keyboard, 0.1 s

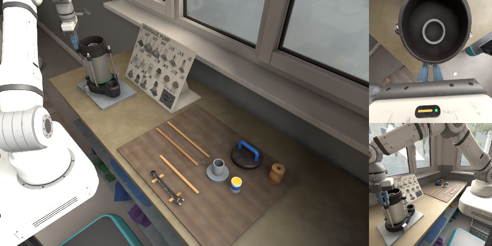R -511 570 1150, 0 100 1, 12 1 -99, 13. Base. Camera 809, 0 68 73, 100 1 0

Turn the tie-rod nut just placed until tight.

> w1 e12 x4
